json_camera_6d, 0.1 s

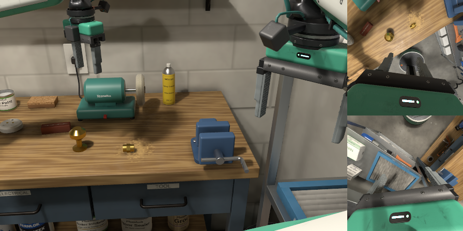R 188 7 496, 0 89 46, -75 -30 58, 110. L -232 -135 887, 1 88 47, 78 29 -56, 66. Camera 597, 0 -89 -46
{"right": {"position": [0.188, 0.007, 0.496], "rotation": [-0.657, 0.348, -0.669, -0.754, -0.301, 0.584], "gripper": 0.110}, "left": {"position": [-0.232, -0.135, 0.887], "rotation": [0.629, -0.368, 0.685, 0.777, 0.288, -0.559], "gripper": 0.066}}

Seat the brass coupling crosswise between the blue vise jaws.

{"right": {"position": [0.188, 0.007, 0.497], "rotation": [-0.658, 0.348, -0.668, -0.753, -0.301, 0.585], "gripper": 0.110}, "left": {"position": [-0.217, -0.107, 0.909], "rotation": [0.536, -0.431, 0.726, 0.844, 0.251, -0.475], "gripper": 0.066}}
